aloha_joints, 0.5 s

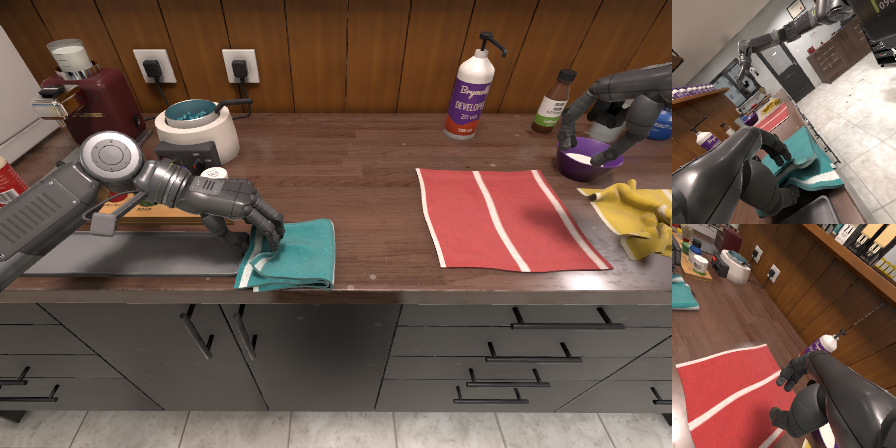R joints 136 69 -115 92 111 -61 -9, 523 -356 1092, 8 5 -100, 87 49 10, 29, tips 15 25 124, 24 69 125, 6 69 125, -10 40 66, -21 39 59. L joints 68 49 -55 95 122 -68 -57, 468 121 953, -1 -39 -92, 2 92 -39, 34, tips 15 -22 124, 24 -71 125, 7 -71 126, -10 -40 66, -21 -39 59. Torso joints 241. Base. Head 0 39. Camera 122 -1 1333, 72 0 -70, 0 -100 0
[1.186, 0.858, -0.968, 1.656, 2.122, -1.181, -0.994, 0.35, 0.015, -0.022, 0.124, 0.024, -0.071, 0.125, 0.007, -0.071, 0.126, -0.010, -0.040, 0.066, -0.021, -0.039, 0.059, 2.375, 1.196, -1.999, 1.603, 1.935, -1.071, -0.149, 0.30, 0.015, 0.025, 0.124, 0.024, 0.069, 0.125, 0.006, 0.069, 0.125, -0.010, 0.040, 0.066, -0.021, 0.039, 0.059, 0.241, 0.000, 0.000, 0.000, -0.002, 0.681]

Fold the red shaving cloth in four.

[1.249, 0.936, -0.969, 1.668, 2.067, -1.267, -0.918, 0.36, 0.015, -0.022, 0.124, 0.024, -0.072, 0.125, 0.006, -0.071, 0.126, -0.010, -0.040, 0.066, -0.022, -0.039, 0.059, 2.375, 1.196, -1.999, 1.602, 1.935, -1.071, -0.149, 0.30, 0.015, 0.024, 0.124, 0.024, 0.068, 0.125, 0.007, 0.069, 0.125, -0.010, 0.040, 0.066, -0.020, 0.039, 0.059, 0.241, 0.000, 0.000, 0.000, -0.002, 0.681]
